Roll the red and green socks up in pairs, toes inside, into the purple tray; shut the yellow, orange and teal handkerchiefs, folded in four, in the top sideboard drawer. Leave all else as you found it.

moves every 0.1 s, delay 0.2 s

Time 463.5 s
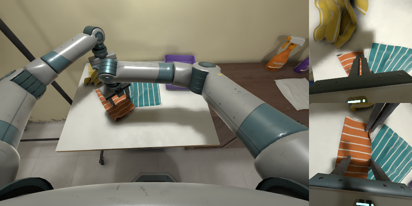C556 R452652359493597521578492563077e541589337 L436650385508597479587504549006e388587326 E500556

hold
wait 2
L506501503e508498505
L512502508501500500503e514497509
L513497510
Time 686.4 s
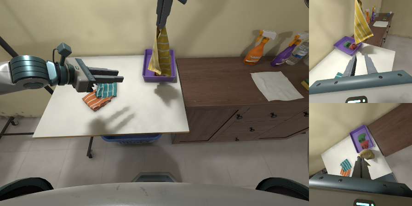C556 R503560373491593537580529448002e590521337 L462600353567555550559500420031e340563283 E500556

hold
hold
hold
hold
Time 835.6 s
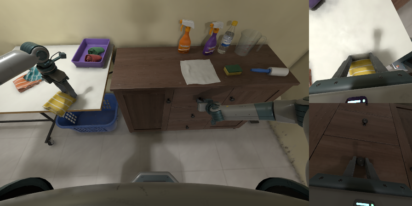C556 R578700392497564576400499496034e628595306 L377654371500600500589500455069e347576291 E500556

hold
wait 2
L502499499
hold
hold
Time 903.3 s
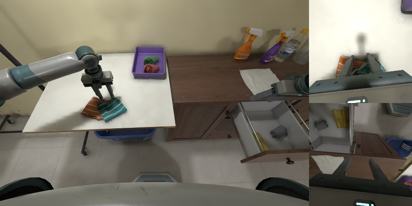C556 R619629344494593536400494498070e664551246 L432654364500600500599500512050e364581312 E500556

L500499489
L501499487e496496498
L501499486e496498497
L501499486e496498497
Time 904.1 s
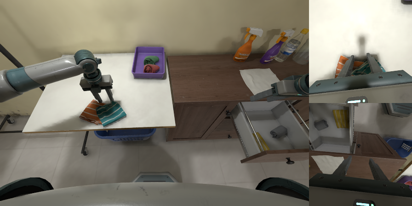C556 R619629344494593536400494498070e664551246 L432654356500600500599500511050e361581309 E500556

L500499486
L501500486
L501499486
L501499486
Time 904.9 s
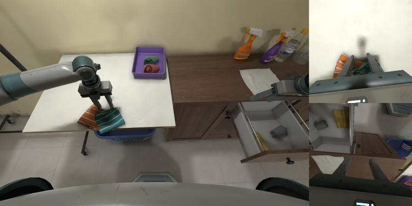C556 R619629344494593536400494498070e664551246 L433654347500600500599500511050e359582306 E500556

hold
hold
hold
hold
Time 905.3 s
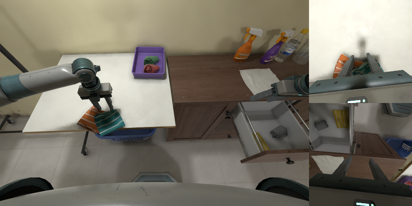C556 R619629344494593536400494498070e664551246 L434654346500600500599500511050e359582306 E500556

L499499497
L499499496500501500500
L499499493
L500499492500502500500
L500499491
L500499491500502500500
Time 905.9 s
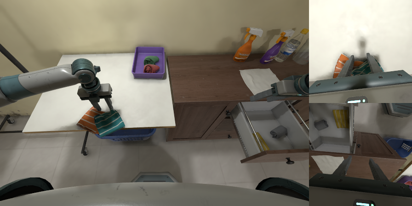C556 R619629344494593536400494498070e664551246 L434654344500600500599500510050e358582305 E500556

L500499492
L500499493500502500500
L499500494
L499500495
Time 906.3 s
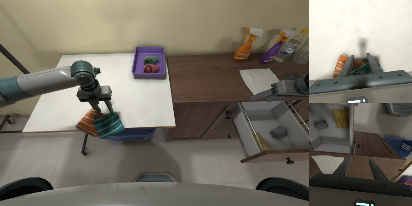C556 R619629344494593536400494498070e664551246 L434654341500600500600500508050e357582304 E500556

hold
hold
hold
R491498498498502501503
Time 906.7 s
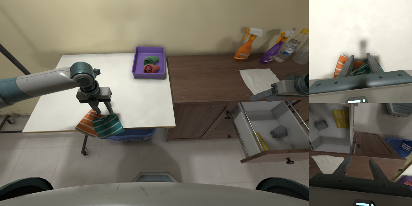C556 R619629344494593536400494499070e664551246 L434654340500600500600500507050e357582304 E500556

R481498497497505503494
R466497495494509506500
R457497494492512507488
R450497493491513508500
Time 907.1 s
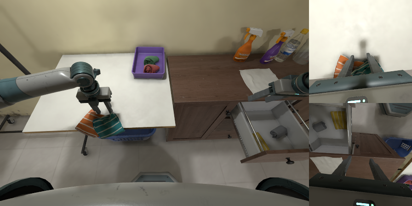C556 R613629343492594533401491504064e663554249 L434654340500600500600500507050e357582304 E500556

R448498493490513508495
R448498492490513509500
R448498492490514509496
R448498492490514509500
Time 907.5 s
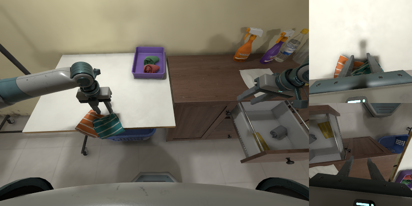C556 R596629341487596524404482521054e661565261 L434654340500600500600500507050e357582304 E500556

R447498492490514509495
R447498493490513509500
R447498493490513509496 L500499499
R447499493490513509500
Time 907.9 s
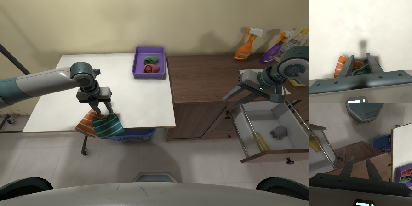C556 R578628339480597515412476540045e655575274 L434654340500600500600500507050e357582304 E500556

R448499492490514509496
R447499492490514509500
R448498492490514509496
R447498493491513509500
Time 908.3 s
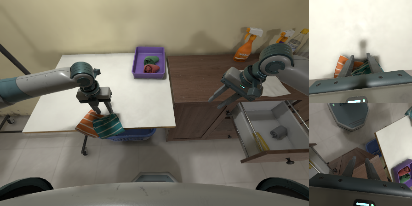C556 R559628336472596507423473557037e647583286 L434654340500600500600500507050e357582304 E500556

R447498493491513509495
R447498492491513509500
R448499492491513509496
R448500492491513509500
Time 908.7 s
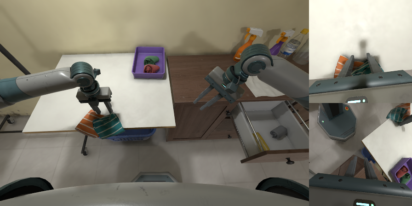C556 R539628334461592501438473574024e638591296 L434654340500600500600500507050e357582304 E500556

R448501492491513508496
R448502492491513508500
R448502492491513509496
R448502491491513509500
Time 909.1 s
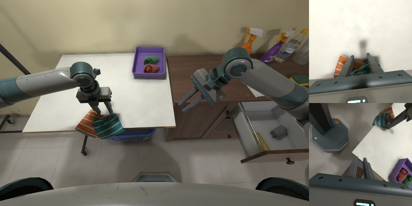C556 R520628332452588498453476585016e627599303 L434654340500600500600500507050e357582304 E500556

R449503491491513509496
R449503492491513509500
R449504492491513509497
R449504493491513509500
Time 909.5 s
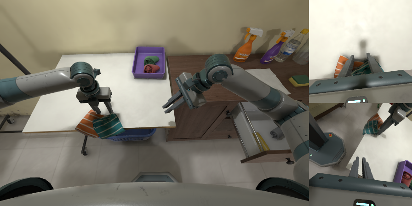C556 R505630329444583497468482593012e616608307 L434654340500600500600500507050e358582304 E500556

R449504494491513508500
R449505495491513508500
R449505496491513509491
R449506497491513509500
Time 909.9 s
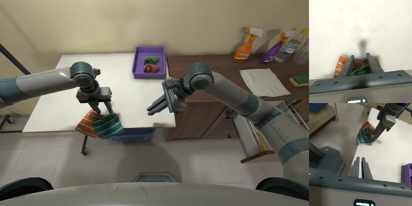C556 R487631328436577497484490598009e603617309 L434654340500600500600500507050e358582304 E500556

R450506498492513508500
R450507498495509506500
R451508499
R452510499
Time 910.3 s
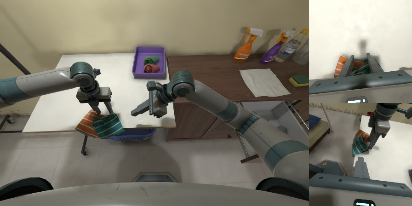C556 R469634327429570500499500600000e589626307 L434654340500600500600500507050e358582304 E500556

R454513499
R458520499
R465527499
R478529499
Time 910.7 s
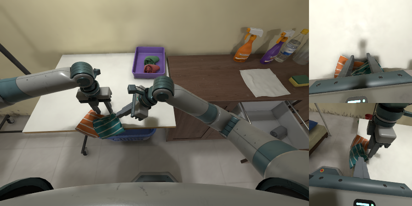C556 R452639327428569500500500600000e574630308 L434654340500600500600500507050e358582304 E500556

R488526499
R496516499
R499507499
hold
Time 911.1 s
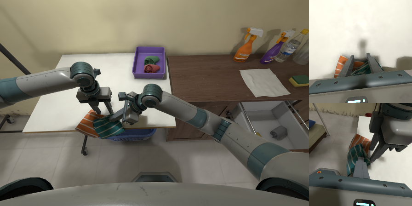C556 R446648327428569500500500600000e570633305 L434654340500600500600500507050e358582304 E500556

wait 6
R501500499
hold
hold
hold
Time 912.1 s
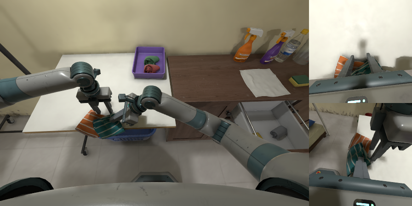C556 R446649327428569500500500600000e570634305 L434654340500600500600500507050e358582304 E500556

hold
hold
R501500499
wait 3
R501500499
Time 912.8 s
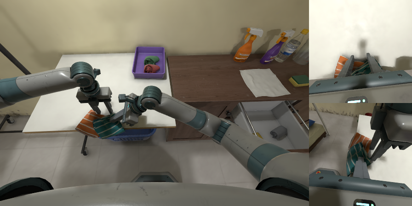C556 R446649327428569500500500600000e570634305 L434654340500600500600500507050e358582304 E500556

R501501499
R501502499
R501502499
hold
hold
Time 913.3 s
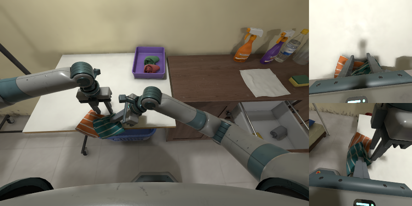C556 R446650327428569500500500600000e570634304 L434654340500600500600500507050e358582304 E500556

hold
R500500499
R500501499
hold
R501501499
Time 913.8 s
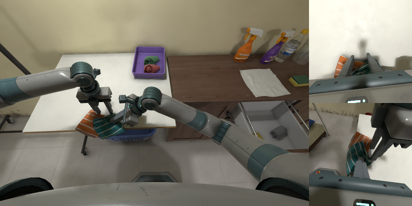C556 R446651327428569500500500600000e570634304 L434654340500600500600500507050e358582304 E500556

hold
hold
R501500500
hold
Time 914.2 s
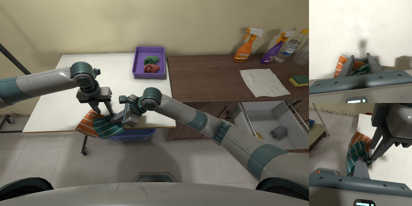C556 R446651327428569500500500600000e570634304 L434654340500600500600500507050e358582304 E500556

hold
R501499499
hold
L500498501
L499498505
L497493509
L495487510
R501500499 L493480508500502500505
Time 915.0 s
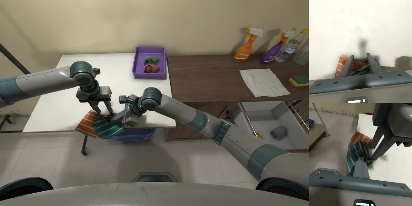C556 R446651327428569500500500600000e570634304 L434653342500600500600500507050e358581304 E500556

L492477504500504500500
L492476501501507500500
L491475499501509500500
L490476499500511501503
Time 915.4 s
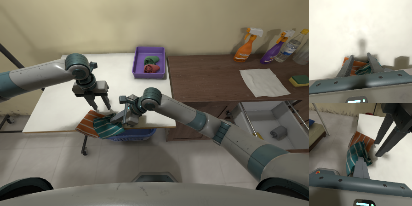C556 R446651327428569500500500600000e571634304 L431646344501600500600499503055e356577304 E500556

L489476499500511501500
L490479499500510500500
R501500499 L491482498500508500500
L494487498500505500500
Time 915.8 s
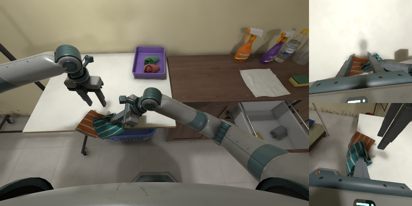C556 R446651327428569500500500600000e571634304 L427638344500600501600500490058e353573302 E500556

hold
L500497499500501501505
hold
L501499499500500500496
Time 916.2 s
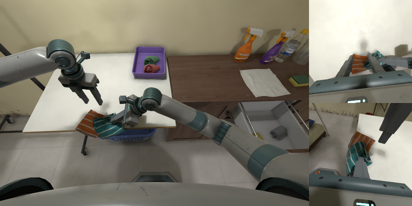C556 R446651327428569500500500600000e571635304 L425635344500600500599500486063e352571301 E500556

hold
L501499499500500500500
hold
hold
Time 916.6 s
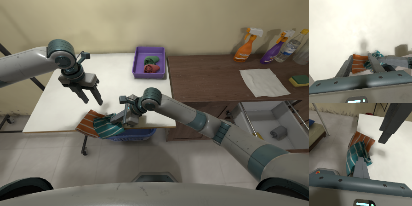C556 R446651327428569500500500600000e571634304 L425635344500600500599500486059e352571301 E500556

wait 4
L502498500
hold
hold
L501499499
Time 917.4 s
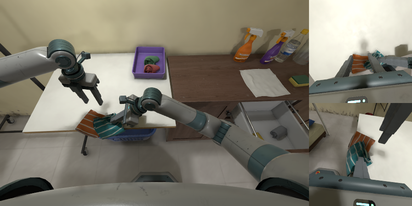C556 R446651327428569500500500600000e571635304 L426635344500600500599500485059e353571301 E500556

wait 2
R500500500 L500499499
R500500501 L499499500 B499499500
R498500502 L498499502 B497498500
R497500504 L498499504e499495501 B496497500
R496500505 L496498505e500496501 B495495500
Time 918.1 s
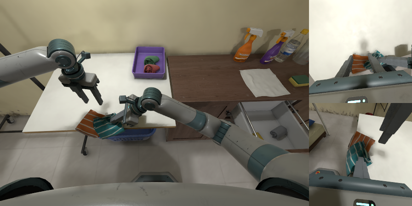C556 R445651327428569500500500600000e570634304 L425635344500600500599500485059e352571301 E500556

R495500507 L495498507 B493494500
R494500508 L494499508 B492494500
R493500509 L492499509 B491493500
R491500511 L490499511 B491492500
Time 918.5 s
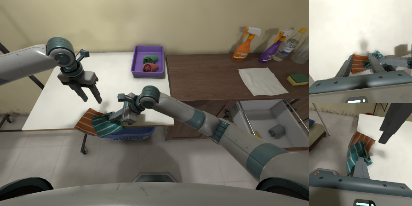C556 R443651330428569500500500600000e568633306 L423635347500600500599500485059e352570301 E500556

R490500512 L491499512 B490491500
R489500513 L491499513 B489491500
R489500514 L490499513 B488491500
R489500514 L488498514 B488490500
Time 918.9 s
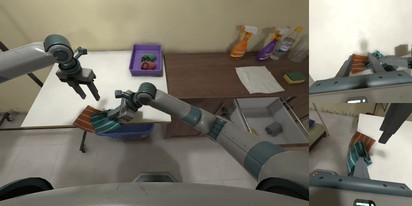C556 R440651334428569500500500600000e565632308 L420635351500600500599500485059e352569300 E500556

R488500515 L488498515 B487490500
R488500515 L488499515 B487490500
R488500515 L488499515 B488490500
R488500514 L488499515 B488490500
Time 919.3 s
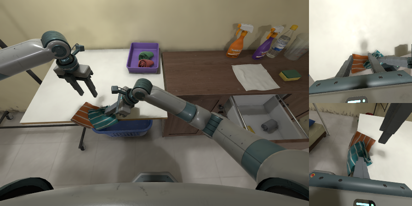C556 R435651340428569500500500600000e560630311 L415635357500600500599500485059e352569301 E500556

R489500514 L489499515 B488490500
R489500514 L490499514 B488490500
R489500513 L490498513 B489491500
R490500512 L490498512 B490492500
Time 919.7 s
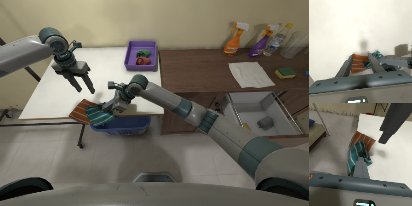C556 R431651345428569500500500600000e556627313 L411635362500600500599500485059e352568301 E500556

R491500511 L490499511 B491493500
R492500510 L492499510 B492493500
R493500509 L493499508 B493494500
R495500507 L495499507 B494495500
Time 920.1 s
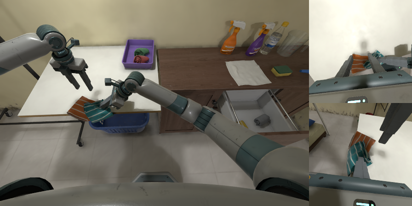C556 R428651349428569500500500600000e552625315 L408635366500600500599500485059e352568302 E500556

R496500506 L496499505 B495496500
R497500504 L497499504
R498500503 B499499500
L499499501
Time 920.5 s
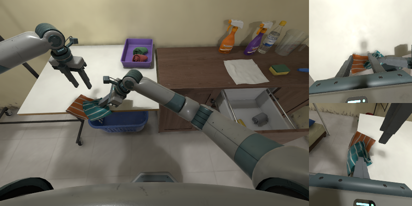C556 R426651352428569500500500600000e549624316 L406635369500600500599500485059e352568302 E500556

hold
hold
hold
R501499499 L500499499502503501500
L498499498504507502503
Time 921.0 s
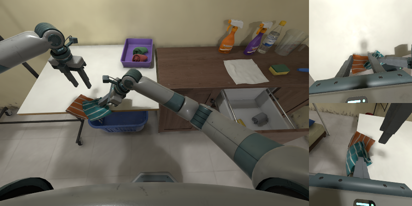C556 R425651352428569500500500600000e549624316 L405635369500600500599500485059e353568302 E500556

L496499497507512503500
L494498496509516503495
L494498496510518504500
L493498496511519504500
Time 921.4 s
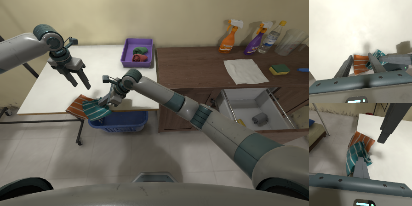C556 R426651352428569500500500600000e549624316 L404635368497600509596505471057e350568299 E500556

L494499495511519504500
L494499495511519504500
L495499494511519504500
L496498494511519504496
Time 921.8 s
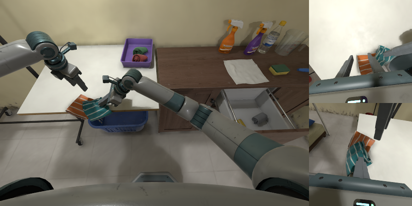C556 R426651352428569500500500600000e549624316 L401635367496598521587514453057e345567291 E500556

L496498494511519504500
L496498493511519504500
L496498493511519504500
L497498493511518504500
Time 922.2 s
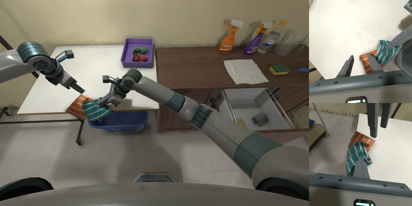C556 R426651352428569500500500600000e549624316 L399635365498593536572527435053e341566282 E500556

L498498493511518504500
L498498492511519504497
L499498491511519504500
L499498491511519505500
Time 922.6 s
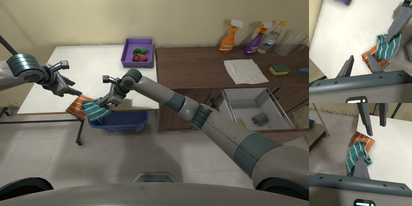C556 R426651352428569500500500600000e549624316 L398635363503588548554539425050e337564273 E500556

L499498492512518505500
L499498492513517506500
L498498492514515506500
L499498492516513507503
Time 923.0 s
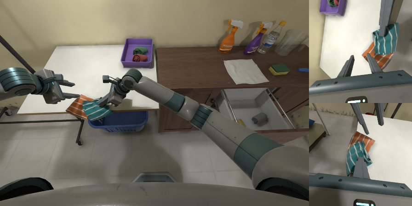C556 R426651352428569500500500600000e549624316 L398634361509581558537551422050e334561263 E500556

L499498492517512507500
L500498492517512507497
L500498491517512508500
L500498490517512508500
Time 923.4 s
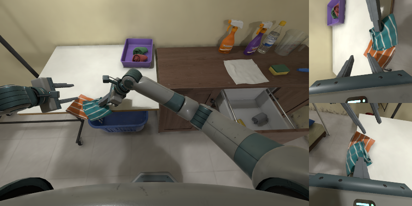C556 R426651352428569500500500600000e549624316 L397634359512570571520568430049e332559254 E500556

L500499488517512508500
L501499487517513508500
L502500485517513508500
L502500483517512507504
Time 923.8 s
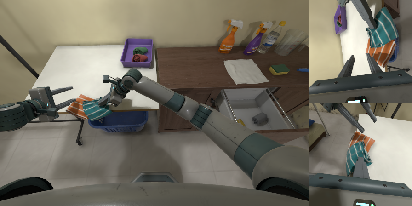C556 R426651352428569500500500600000e549624316 L396634355517555582503582443049e331557248 E500556

L503502476516510506500
L505503469514508504505
L507505461512505501500
L508507455510503499506
